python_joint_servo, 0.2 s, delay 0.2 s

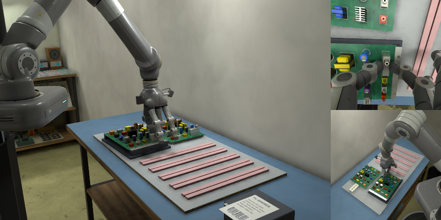R joints -65 40 -38 120 31 37 42, 458 234 879, 4 -4 -100, 60 -80 6, 7, tips 0 -16 175, 30 97 176, 0 15 177, -30 94 176. Torso joints 800. Base. Camera 580 -985 1301, -6 96 -27, 100 5 -3
arm.servo_j([-1.131, 0.700, -0.663, 2.095, 0.538, 0.652, 0.737])
arm.gripper.move(0.007)
arm.move_thumb(0.000, -0.016, 0.175)
arm.move_index(0.030, 0.097, 0.176)
arm.move_middle(0.000, 0.015, 0.177)
arm.move_ring(-0.030, 0.094, 0.176)
torso.move(0.800)
base.move(0.000, 0.000, 0.000)

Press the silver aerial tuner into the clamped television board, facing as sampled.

arm.servo_j([-1.101, 0.733, -0.626, 2.089, 0.578, 0.618, 0.721])
arm.gripper.move(0.000)
arm.move_thumb(0.000, 0.006, 0.165)
arm.move_index(0.030, 0.096, 0.176)
arm.move_middle(0.000, -0.019, 0.159)
arm.move_ring(-0.030, 0.094, 0.177)
